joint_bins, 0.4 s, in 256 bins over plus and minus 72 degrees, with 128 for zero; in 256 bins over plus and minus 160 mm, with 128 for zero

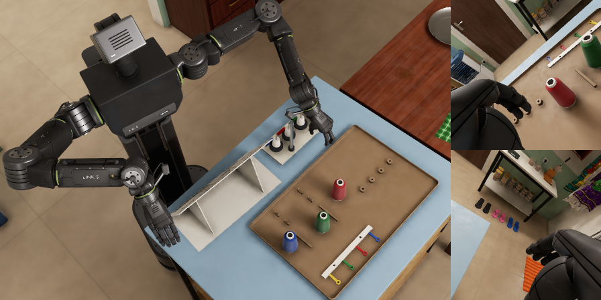R joints 130 38 -115 109 84 -67 72, 534 -118 470, 0 0 -100, 100 0 0, 81, tips 13 -10 103, 18 89 104, 3 90 105, -11 90 102, -24 88 86. L joints 76 102 -103 113 52 -36 51, 393 507 215, 0 -1 -100, -95 -31 0, 56, tips 13 -5 105, 20 -74 106, 5 -73 105, -8 -34 55, -17 -33 50. Torso joints 817. Base. Camera 1179 -143 1763, -51 18 -84, 49 86 -11

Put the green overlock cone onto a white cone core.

128 128 128 128 128 128 128 255 128 128 128 128 128 128 128 128 128 128 128 128 128 128 128 125 98 130 112 121 123 144 176 128 128 128 128 128 128 128 128 128 128 128 128 128 128 128 128 128 128 128
